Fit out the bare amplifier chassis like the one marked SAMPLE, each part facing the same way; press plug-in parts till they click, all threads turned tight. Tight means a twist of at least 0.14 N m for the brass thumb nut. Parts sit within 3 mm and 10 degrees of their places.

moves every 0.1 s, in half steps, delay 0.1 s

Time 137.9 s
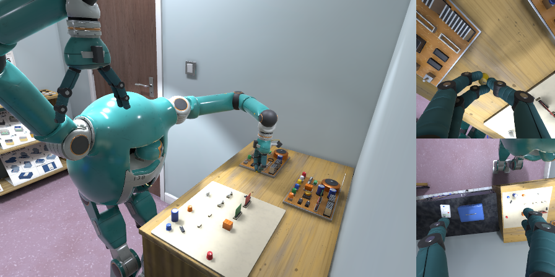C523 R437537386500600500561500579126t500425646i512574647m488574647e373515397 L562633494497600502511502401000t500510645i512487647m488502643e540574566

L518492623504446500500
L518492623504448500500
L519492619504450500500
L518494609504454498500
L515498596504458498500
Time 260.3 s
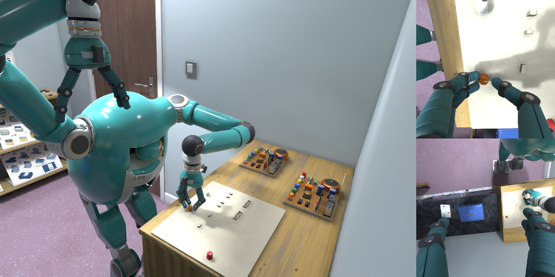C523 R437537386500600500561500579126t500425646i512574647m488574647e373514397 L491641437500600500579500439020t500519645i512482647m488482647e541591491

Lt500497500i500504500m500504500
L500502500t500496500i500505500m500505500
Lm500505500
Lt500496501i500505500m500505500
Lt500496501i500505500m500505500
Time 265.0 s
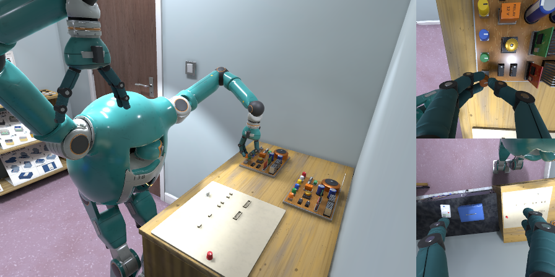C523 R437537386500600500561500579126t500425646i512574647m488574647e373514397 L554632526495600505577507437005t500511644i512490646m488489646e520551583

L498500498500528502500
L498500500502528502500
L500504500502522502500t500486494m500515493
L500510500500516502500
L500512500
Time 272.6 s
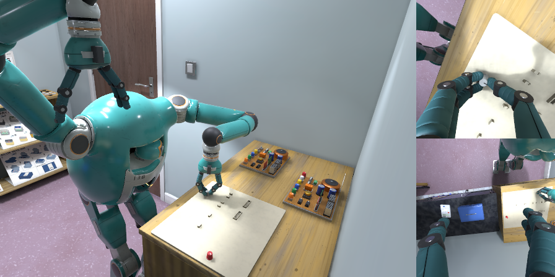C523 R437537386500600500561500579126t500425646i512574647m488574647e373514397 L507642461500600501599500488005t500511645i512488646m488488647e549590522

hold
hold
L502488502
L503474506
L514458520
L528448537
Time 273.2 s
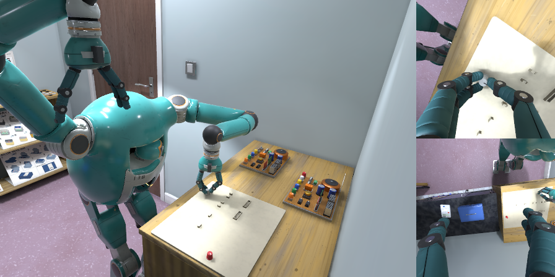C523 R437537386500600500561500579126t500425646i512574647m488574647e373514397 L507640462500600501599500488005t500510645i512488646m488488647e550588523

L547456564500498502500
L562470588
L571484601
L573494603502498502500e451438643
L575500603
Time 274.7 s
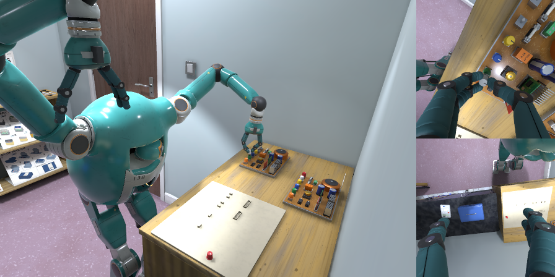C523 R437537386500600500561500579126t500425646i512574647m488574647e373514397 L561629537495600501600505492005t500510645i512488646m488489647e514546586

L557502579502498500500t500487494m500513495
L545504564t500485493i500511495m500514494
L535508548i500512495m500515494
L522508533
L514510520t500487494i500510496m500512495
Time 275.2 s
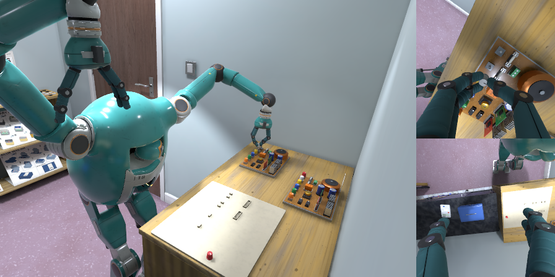C523 R437537386500600500561500579126t500425646i512574647m488574647e373514397 L575630557494600501600506493005t500510645i512489646m488489647e515547586

L507508509
L504506504
hold
L500502500
hold
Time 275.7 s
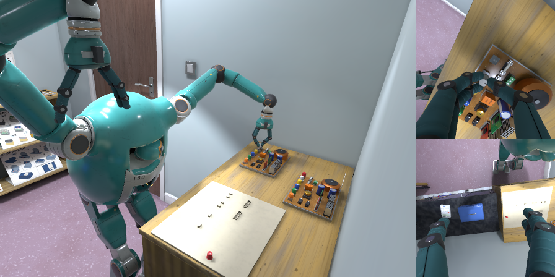C523 R437537386500600500561500579126t500425646i512574647m488574647e373514397 L577632560494600501600506493005t500510645i512489646m488489647e515548585

hold
hold
L500500498496512504500
L500500498493526505500
L500504498494526503500
L500508500494518503500
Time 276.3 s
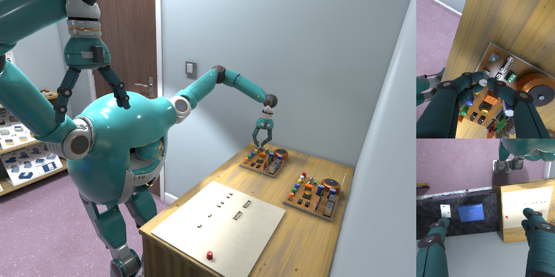C523 R437537386500600500561500579126t500425646i512574647m488574647e373514397 L577632559492600499598508481005t500510645i512489646m488489647e516549585

L500510500
L500510500
L500510500
L500508500
L500508500
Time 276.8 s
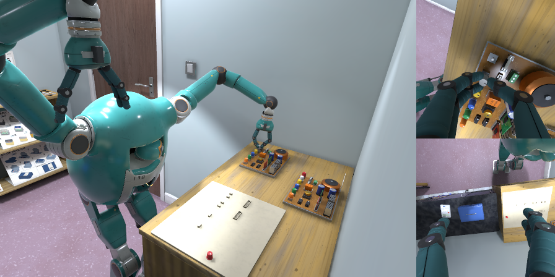C523 R437537386500600500561500579126t500425646i512574647m488574647e373514397 L577635559490600497597509476005t500510645i512489646m488489647e517550585

L498510500
L498510500
L500510500
L500510500
L500510500
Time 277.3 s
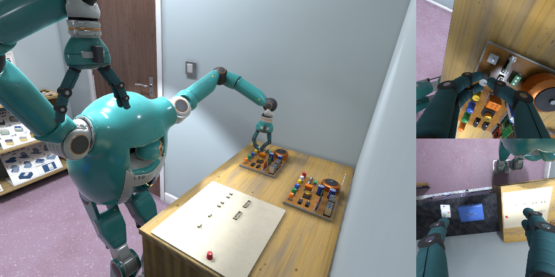C523 R437537386500600500561500579126t500425646i512574647m488574647e373514397 L577637559490600497597509476005t500510645i512489646m488489647e518550585

L500514500t500486494i500511496m500514494
L500518500t500485493i500512495
L500522500m500515494
L500524500m500514494
Lt500484492i500511496
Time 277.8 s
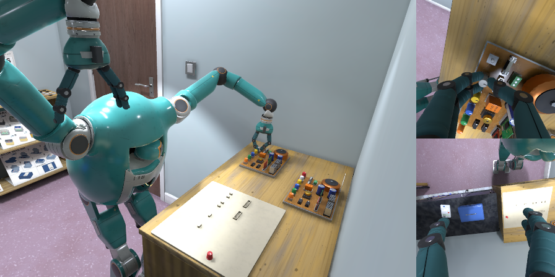C523 R437537385500600500561500579126t500425646i512574647m488574647e373514397 L577638559491600497597508476004t500510645i512489645m488489646e518551585

L500522500
hold
hold
L498514500t500489495i500509497m500511496
L498508500t500496498i500503499m500504499
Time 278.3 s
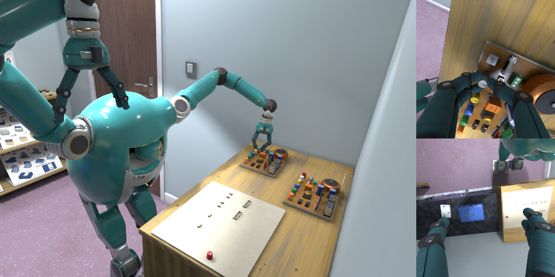C523 R437537385500600500561500579126t500425646i512574647m488574647e373514397 L577638559491600497597508476004t500509644i512488645m488489646e518551585

L500502500t500501500i500499500m500499500
L500498500t500502500i500498500m500498500
Lt500503500i500497500m500497500
Lt500504500i500496500m500496500
Li500496500
hold
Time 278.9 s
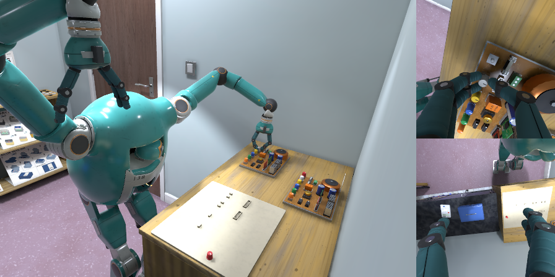C523 R437537386500600500561500579126t500425646i512574647m488574647e373514397 L577638559490600497597509476012t500513645i512485646m488485646e518551585

L500498500t500503500i500499500
L498486498500502500500i500500501m500499500
L497472494500504500500t500503501
L491456475500514498500e487492507
L481450452498526498500e487494509
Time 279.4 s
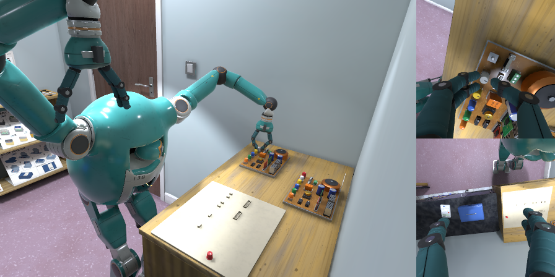C523 R437537386500600500561500579126t500425646i512574647m488574647e373514397 L576635559490600497596509474018t500518645i512482646m488483647e517549585

L467460418496544498500
L456478390496558498500
L452494378496564498500
L452502376494566497500
L450506376494566497500
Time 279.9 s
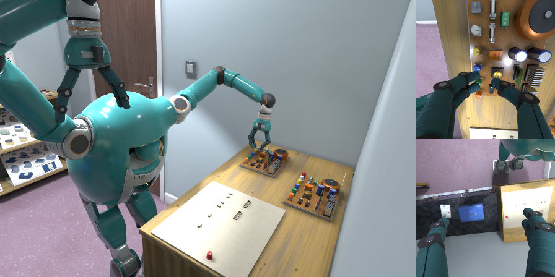C523 R437537386500600500561500579126t500425646i512574647m488574647e373514397 L567626535492600499577505436019t500519646i512482647m488482647e518550585

L450506376494566497500
L450506376494566497500
L450506376496566498500
L450506376496564498500e570558415
L452504376496564498500
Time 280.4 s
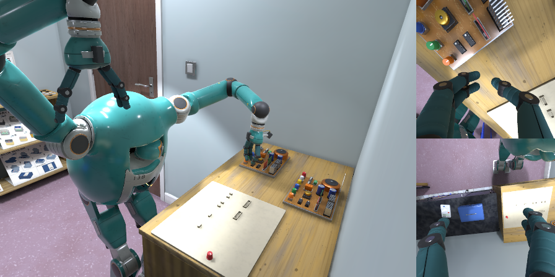C523 R437537386500600500561500579126t500425646i512574647m488574647e373514397 L555628505494600499530501405019t500519646i512482647m488482647e534564573

L450504376496566498500
L450506377496566498500
L450506377496566498500
L450506377498566498500
L450506376498564498500e511522364
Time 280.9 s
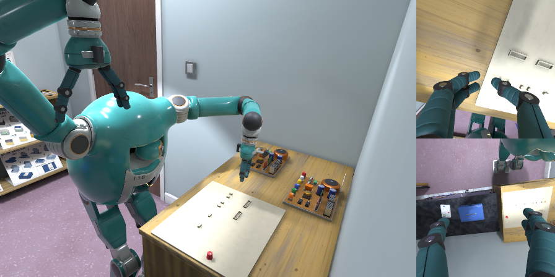C523 R437537386500600500561500579126t500425646i512574647m488574647e373514397 L540629468496600499462498407019t500519646i512482647m488482647e549578542

L450506376496564498500
L450504377496566498500
L450504377498566498500
L450506377498566496500
L450506377496566496500
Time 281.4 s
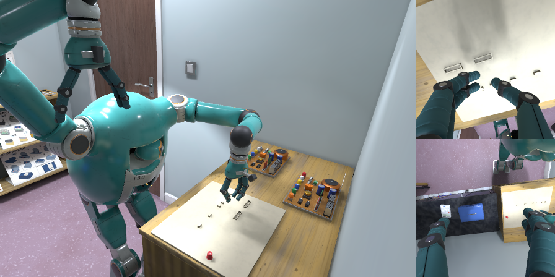C523 R437537386500600500561501579126t500425646i512574647m488574647e373514397 L527631434497600500415498447019t500519646i512482647m488482647e547583505

L450506377496566498500
L451506380498564498500
L456506390498558498500
L463508403498552498500
L472508424498542498500
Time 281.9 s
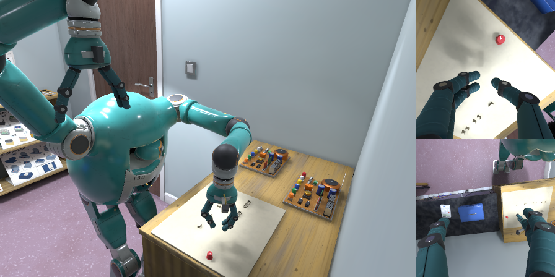C523 R437537386500600500561501579126t500425646i512574647m488574647e373514397 L513633401499600501400499504019t500519646i512482647m488482647e530581473

L478510443498530498500
L486510460498520500500
L493512475498514500500
L497510488
L499506494
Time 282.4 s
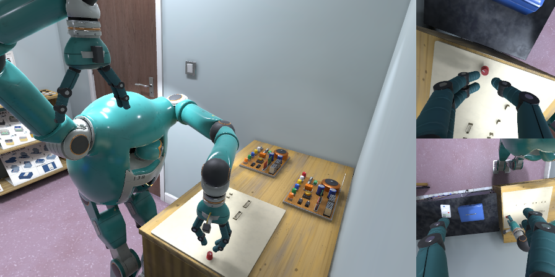C523 R437537386500600500561500579126t500425646i512574647m488574647e373514397 L508635387500600501405500531019t500519646i512482647m488482647e516580460

hold
L500502500
hold
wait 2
L500508500500498502500
L498518500502494502500
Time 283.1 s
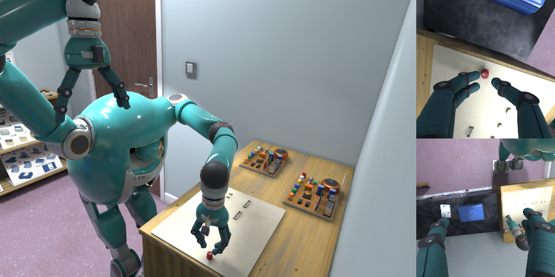C523 R437537386500600500561500579126t500425646i512574647m488574647e373514397 L507636386500600500405500532019t500519646i512482647m488482647e515581460

L498524500502492500500
L498524500502494500500
L498520500
L500514500
L500508500
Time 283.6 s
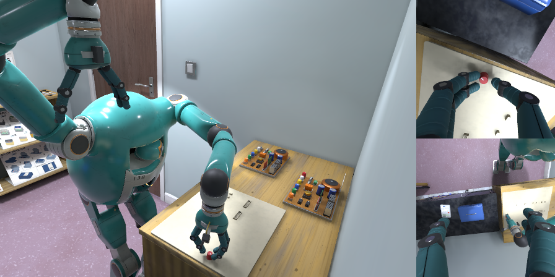C523 R437537386500600500561500579126t500425646i512574647m488574647e373514397 L507642386499600502404498527019t500519646i512482647m488482647e514584459

L500504500t500495500i500504500m500504500
Li500505500m500505500
L500502500t500494500i500505500
Lt500494500i500505500m500505500
Lt500499500i500501500m500505500
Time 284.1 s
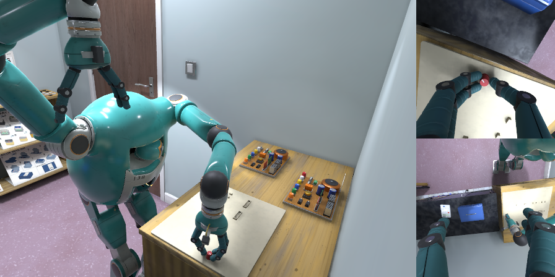C523 R437537386500600500561500579126t500425646i512574647m488574647e373514397 L507643386499600502404499527011t500515646i512486647m488486647e514584459

Lm500505500
Lt500498499i500502499m500501500
Lt500491497i500507498m500504498
Lt500485494i500510496m500507496
Li500511496m500508496
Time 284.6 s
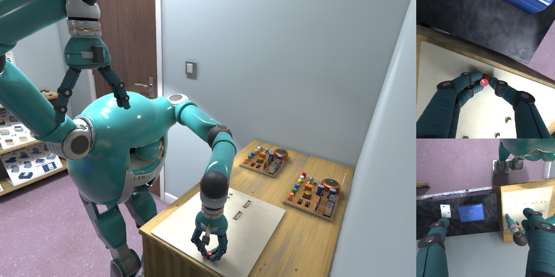C523 R437537386500600500561500579126t500425646i512574647m488574647e373514397 L507643386499600502404499527008t500513646i512487647m488489647e514584459

Lm500509496
Li500511496
Lt500487494
hold
Li500512495m500510496
L502498500t500486494
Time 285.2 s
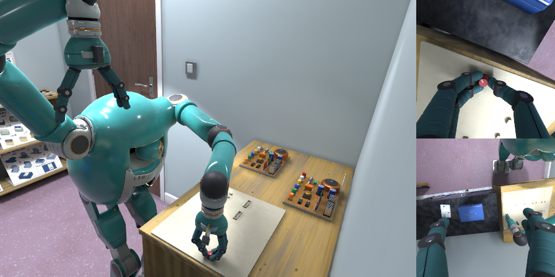C523 R437537386500600500561500579126t500425646i512574647m488574647e373514397 L507643386499600502404499527006t500511645i512487647m488490646e514584459

L502488504500498500500
L505476511i500513495
L514470534500498500500t500486493m500511495
L525470561500496500500
L536476589500492500500t500485493m500512495
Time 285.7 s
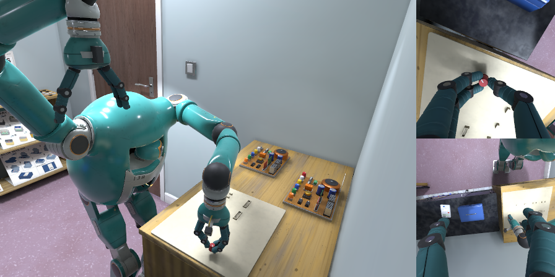C523 R437537385500600500561500579126t500425646i512574647m488574647e373514397 L509638391499600501403499526005t500511645i512487647m488490646e518582462

L544486610500492500500t500484492i500515494
L547492618500492500500
L549494618502492500500
L549496618502490500500
L549496620502490500500
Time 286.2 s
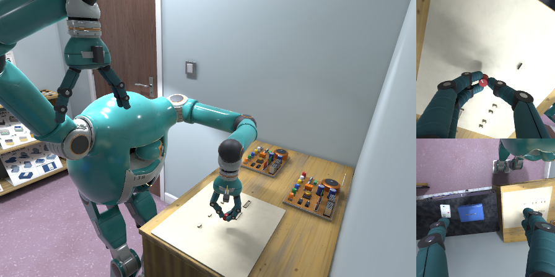C523 R437537386500600500561500579126t500425646i512574647m488574647e373514397 L521634421500600501402500518005t500511645i512487647m488490646e541582489

L549496620502492500500
L549496618502492498500
L547496618502492498500
L547496618502490500500
L549496618500490500500
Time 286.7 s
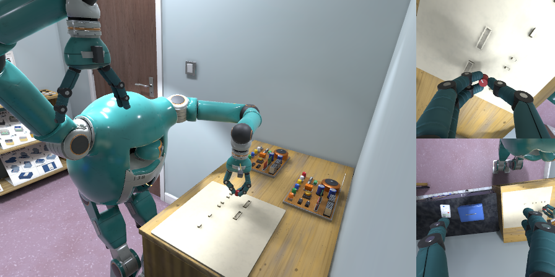C523 R437537386500600500561500579126t500425646i512574647m488574647e373514397 L534633454502600501401502510005t500511645i512487647m488490646e550581522

L549496618500492500500
L549496618502492498500
L549496616502492498500
L549496616500492498500
L549496618500490500500
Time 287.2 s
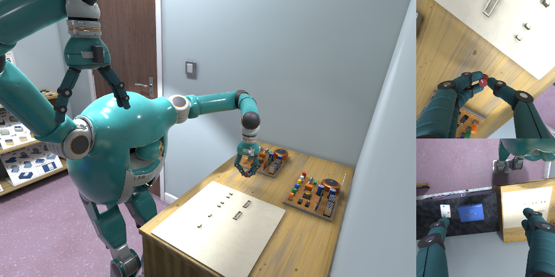C523 R437537386500600500561500579126t500425646i512574647m488574647e373514397 L548632486503600501400503502005t500511645i512487647m488490646e544573557

L547496620502490500500
L547496618502492498500
L549496618500492498500
L549496618500492498500
L549496618500492498500
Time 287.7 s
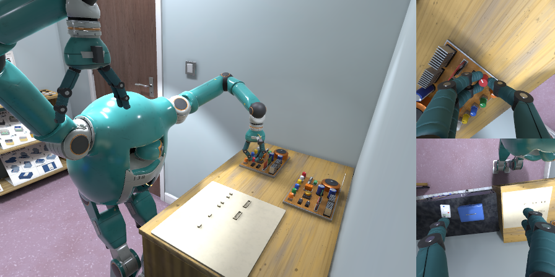C523 R437537386500600500561500579126t500425646i512574647m488574647e373514397 L561631519504600501400504493005t500510645i512487647m488490646e526557580

L549496618500492498500e446462528
L547494618500490498500e455474523
L547496616500490498500
L542498607500492498500
L538500593500494498500
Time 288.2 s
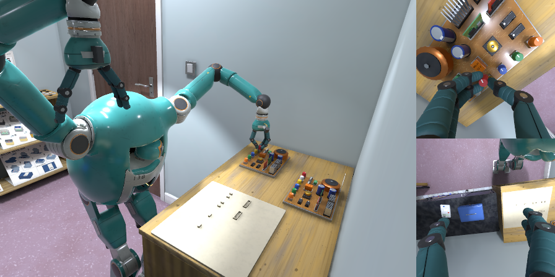C523 R437537386500600500561500579126t500425646i512574647m488574647e373514397 L573630550505600501401505485005t500510645i512487647m488490646e512547587

L530502574502496498500
L522506557502496500500
L516508538
L509510523500498498500
L505508511
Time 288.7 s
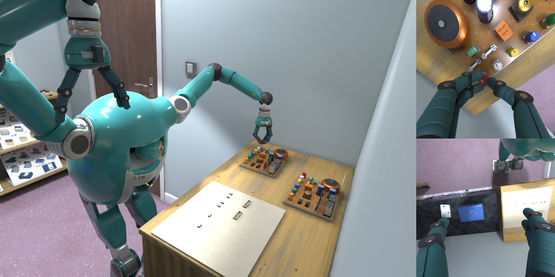C523 R437537386500600500561500579126t500425646i512574647m488574647e373514397 L580631567505600501402506481005t500510645i512487647m488490646e511546588

L502506504
hold
hold
hold
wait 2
L500500500500484502500
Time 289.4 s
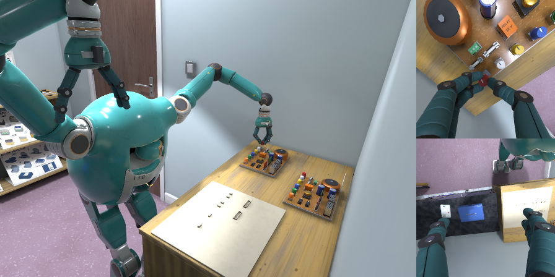C523 R437537386500600500561500579126t500425646i512574647m488574647e373514397 L580632568506600501402506481005t500510645i512487647m488490646e511546588

L500500498500470504500
L498500498499466506500
L498500500501466506500
L500504500502472504500
L500508498500480502500
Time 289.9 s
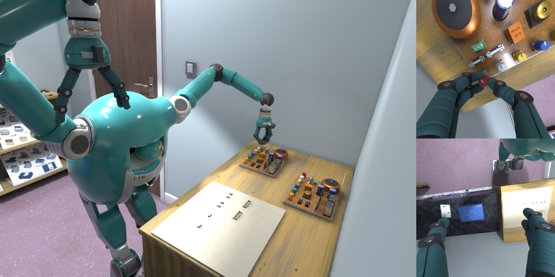C523 R437537386500600500561500579126t500425646i512574647m488574647e373514397 L580632567502600503409503458005t500510645i512487647m488490646e513547587

L500510500500488502500
L500510500
L500510500
L500510500t500485493i500515493m500513494
L500510500
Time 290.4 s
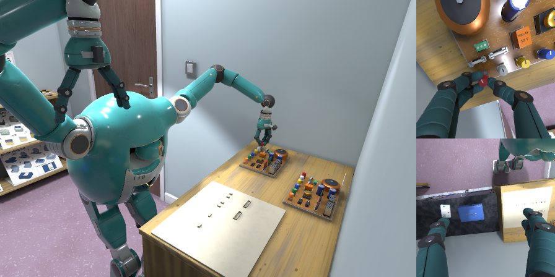C523 R437537386500600500561500579126t500425646i512574647m488574647e373514397 L580634567500600503414502449005t500510645i512487647m488490646e514548586

L500510500
L500510500
L500510500
L500510498
L500510498
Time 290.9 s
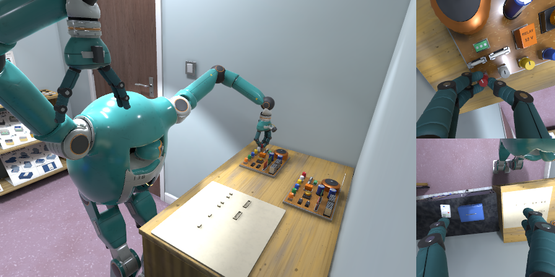C523 R437537386500600500561500579126t500425646i512574647m488574647e373514397 L580637567500600503414502449005t500511645i512488646m488490646e515549586

L498512498
L498516500
L498520500
L500522498
L498522498
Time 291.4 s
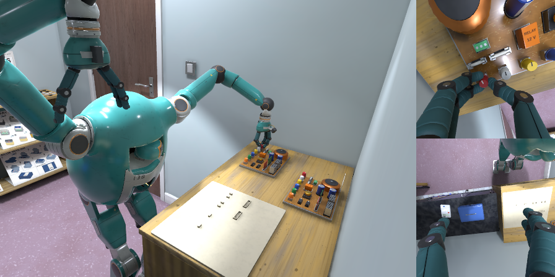C523 R437537386500600500561500579126t500425646i512574647m488574647e373514397 L580638567501600503414502449004t500511645i512488646m488490645e515549586

Lt500483492i500512496m500511496
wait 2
L498512498t500491496i500506498m500506498
L498508498t500501500i500501500m500501500
L498504498t500502500i500499500m500499500
L498498498t500503500i500498500m500498500
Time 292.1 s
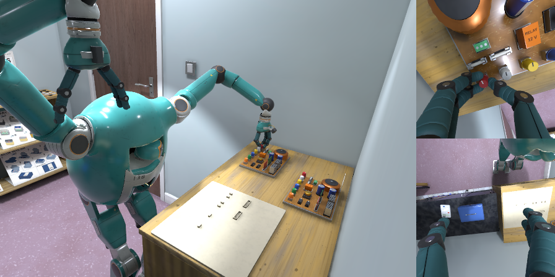C523 R437537386500600500561500579126t500425646i512574647m488574647e373514397 L580638567501600503414502449006t500512645i512488645m488490645e515549586

Lt500503500i500497500m500497500
Lt500506500i500496500m500495500
Lt500505500i500494500m500494500
Li500494501m500494501
L500498500i500497501m500495501
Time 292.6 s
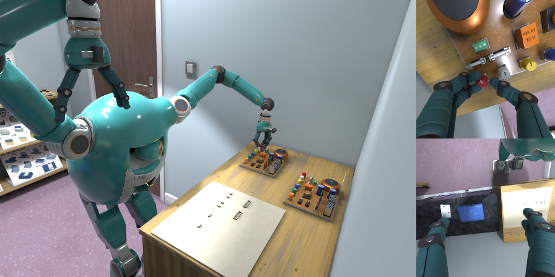C523 R437537386500600500561500579126t500425646i512574647m488574647e373514397 L580638567500600503414502449015t500517645i512484646m488486646e515549586

L500490500i500501501m500499501
L500480500
L500464500e487496509
L500450500498500500500t500505500i500496500m500496500
L503434490t500513500i500487500m500487500
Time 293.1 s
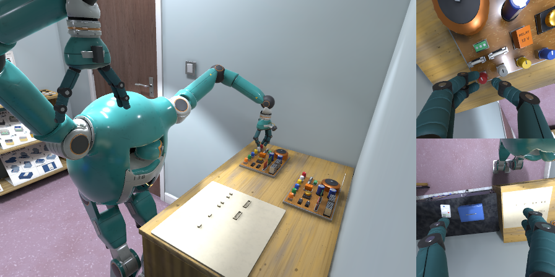C523 R437537386500600500561500579126t500425646i512574647m488574647e373514397 L580634567500600503414502449021t500519645i512481647m488481647e514548587

L505426476t500521500i500479500m500479500
L507428453t500526500i500474500m500474500
L512438433t500528500i500472500m500472500
L513448419t500528500i500472500m500472500
L514456415498500500500t500529499i500472499m500471499
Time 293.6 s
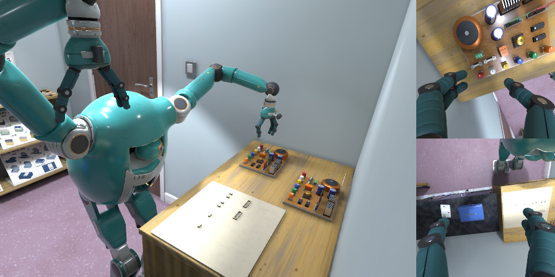C523 R437537386500600500561500579126t500425646i512574647m488574647e373514397 L582615557501600502414501449074t500546646i512455647m488455647e514547586

L512464415t500518500i500481499m500481499
L511470421i500488499m500488499
L509478435t500505500
L508486449498500502500t500503499
L506494464t500502499
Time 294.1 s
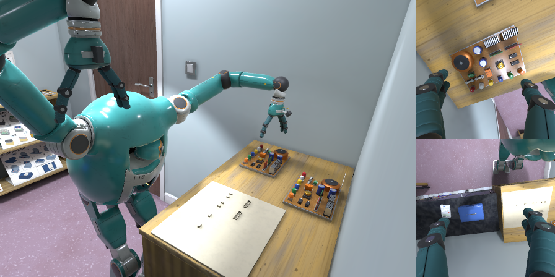C523 R437537386500600500561500579126t500425646i512574647m488574647e373514397 L585606536501600501414501449126t500574646i512426647m488426646e525555580

L505496476
L502498486
L501500494
hold
hold
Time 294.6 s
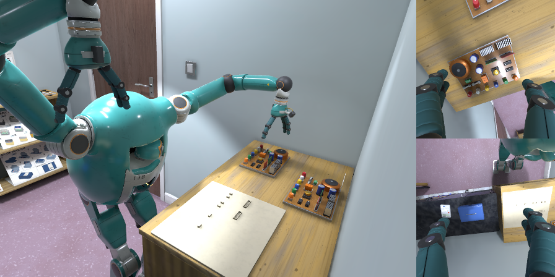C523 R437537386500600500561500579126t500425646i512574647m488574647e373514397 L586605530500600500414500449126t500575645i512426647m488426647e529558577

L499506510
L497516524500502500500
L495528546
L491538563500504500500t500495500i500504500m500504500
L488550583500506500500t500487500i500512500m500512500
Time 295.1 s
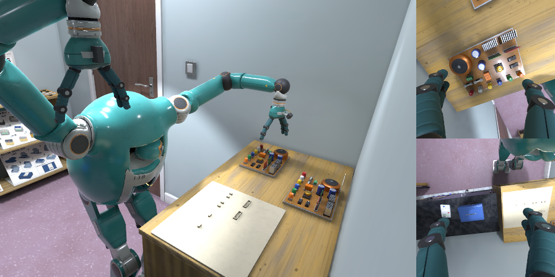C523 R437537386500600500561500579126t500425646i512574647m488574647e373514397 L585609537500600501413500450126t500575645i512426647m488426647e526556580

L485560597500506500500t500487500m500512500
L487560595500504500500t500489500i500511500m500511500
L489554581500504500500t500493500i500511500m500511500e470486515
L491544563500504500500t500495500i500511500m500511500
L493536547t500495500i500511500m500511500
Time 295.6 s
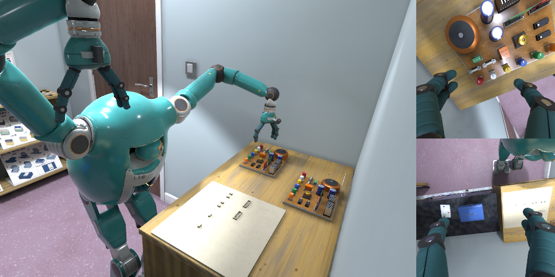C523 R437537386500600500561500579126t500425646i512574647m488574647e373514397 L581624560500600500411500455099t500559646i512443647m488443647e515548586

L496526532t500495500i500511500m500511500
L498520518500502500500t500493500i500511500m500511500
L499514508t500492500i500511500m500511500
L500508504t500491500i500511500m500511500
L500504500t500491500i500512500m500512500
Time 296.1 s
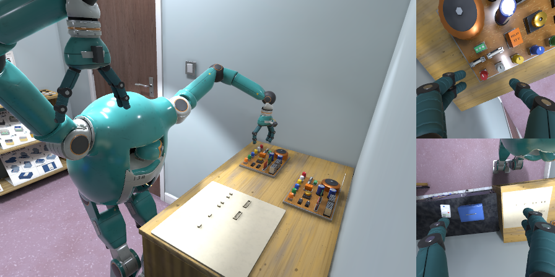C523 R437537386500600500561500579126t500425646i512574647m488574647e373514397 L581630567500600500410500456074t500550646i512459647m488459647e513547587

Lt500491500i500512500m500512500
Lt500492500i500512500m500512500
Lt500489500i500513500m500513500
Lt500488500i500506500m500506500
Lt500488500i500506500m500506500
